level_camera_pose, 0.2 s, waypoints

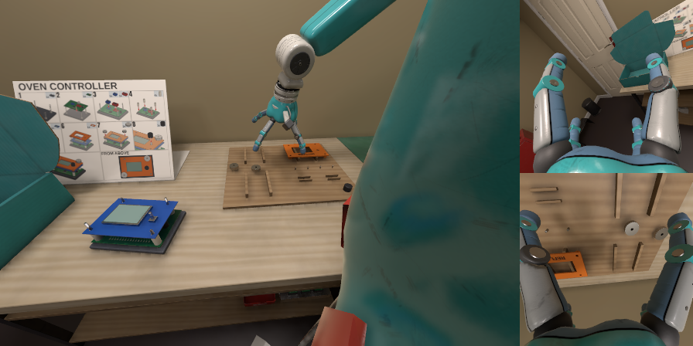R 50 224 490, -11 96 24, -73 -24 64, 126, tips 0 -94 108, 91 0 111, 0 94 110, -94 0 110. L -453 -24 -266, -60 7 80, 78 -17 60, 126, tips 0 73 123, 73 0 123, 0 -73 123, -73 0 123. Base. Head -55 36. Camera 344, 0 59 81, 100 0 0
R512556373489596524427476564126t500500500i500500500m500500500r500500500 L387494184440507580578483560126t500500500i500500500m500500500r500500500 B500500500 E500500

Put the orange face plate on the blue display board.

R523558381495599516425485565126i502500498
